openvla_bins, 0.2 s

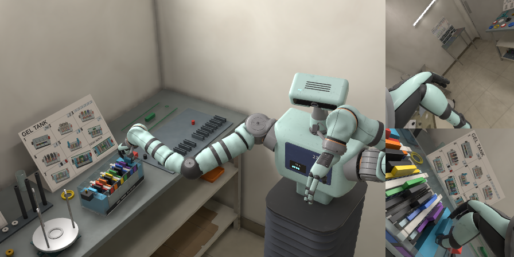R -290 136 2110, 15 72 68, -86 -24 45, 25, tips 13 13 105, 13 63 105, 6 37 53. L 338 168 1291, 4 84 54, 62 -44 64, 81, tips 13 10 103, 18 -89 104, 3 -90 105. Base. Camera 2203, -4 -84 -54

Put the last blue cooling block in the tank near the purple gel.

128 128 128 128 128 128 85 128 126 128 128 130 128 128 128 128 128 128 128 128 128 128 255 128 128 128 128 128 128 128 128 128 128 128 128
